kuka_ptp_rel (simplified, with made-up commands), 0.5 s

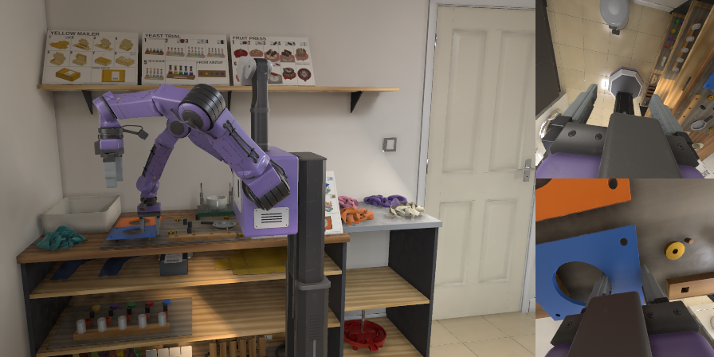R joints 129 4 -27 101 42 -41 53, 463 -430 885, -1 0 -100, -100 0 1, 52. L joints 145 19 51 84 -5 -104 77, 499 97 1207, 0 0 -100, 0 -100 0, 94. Torso joints 780. Base. Camera 273 1319 1417, -18 -97 -17, -98 18 0

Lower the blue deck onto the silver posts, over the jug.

R: PTP_REL {A1 11.34, A2 5.48, A3 -10.65, A4 6.94, A5 -4.47, A6 -3.23, A7 -8.34}
R: GRIP(41.6)
L: PTP_REL {A1 -0.17, A2 -0.12, A3 -0.02, A4 -0.26, A5 0.02, A6 -0.06, A7 -0.08}
